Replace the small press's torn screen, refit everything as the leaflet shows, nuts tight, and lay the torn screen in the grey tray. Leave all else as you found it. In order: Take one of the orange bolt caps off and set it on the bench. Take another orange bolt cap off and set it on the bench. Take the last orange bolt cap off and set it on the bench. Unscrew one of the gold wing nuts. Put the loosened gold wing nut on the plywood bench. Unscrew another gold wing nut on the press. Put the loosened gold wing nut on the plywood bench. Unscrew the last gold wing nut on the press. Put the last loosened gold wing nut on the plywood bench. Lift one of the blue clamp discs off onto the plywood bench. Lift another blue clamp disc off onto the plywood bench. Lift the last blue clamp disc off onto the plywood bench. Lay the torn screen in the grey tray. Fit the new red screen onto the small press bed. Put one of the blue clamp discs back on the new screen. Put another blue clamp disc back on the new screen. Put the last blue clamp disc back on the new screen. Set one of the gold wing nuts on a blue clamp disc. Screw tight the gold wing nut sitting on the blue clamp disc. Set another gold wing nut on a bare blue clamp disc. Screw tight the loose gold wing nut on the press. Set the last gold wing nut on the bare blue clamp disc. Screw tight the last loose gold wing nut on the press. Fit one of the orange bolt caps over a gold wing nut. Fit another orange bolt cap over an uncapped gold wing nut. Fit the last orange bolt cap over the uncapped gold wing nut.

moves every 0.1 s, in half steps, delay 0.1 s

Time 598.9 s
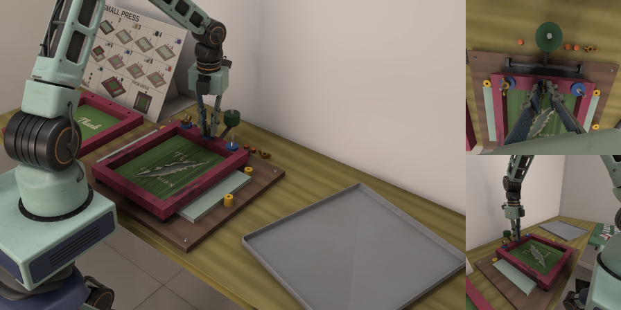C534 R486681550500600500595500468017e433559502

hold
hold
R500498500500454500500
R500498500500410500500e515494486
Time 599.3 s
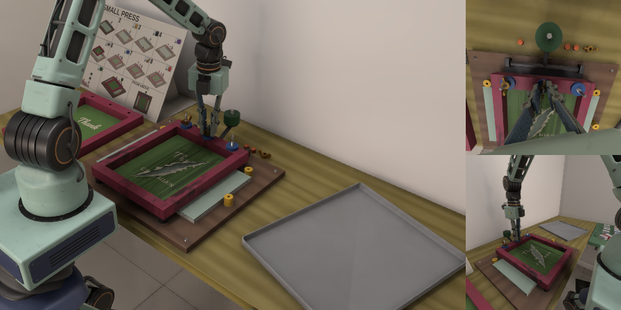C534 R486681550500600500595500468017e433559502

R500498500500394500500
R500498500500392500500
R502498501500394500500
R502498501500400500514
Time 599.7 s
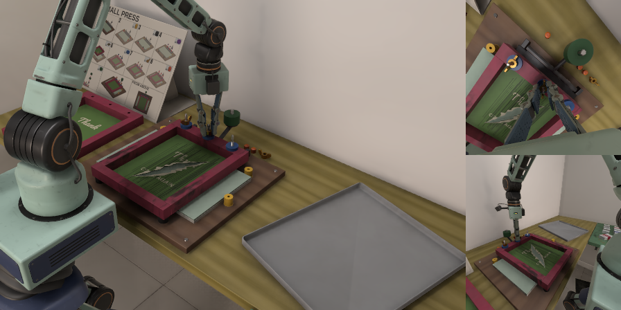C534 R486680550500600500592500540017e437558499

R502498501500438500500
hold
hold
R498498499
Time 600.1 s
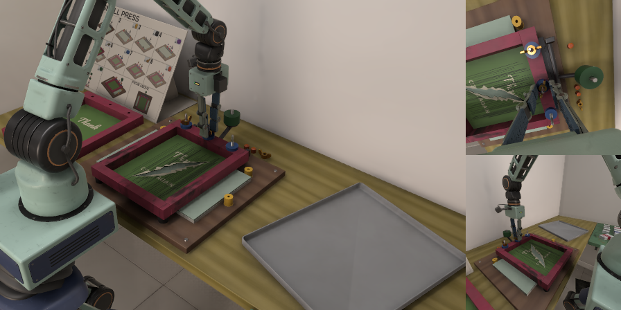C534 R486680550500600500563500578031e441557496

R499480497500500500500
R499460497
R496460499
R491470497500500500469
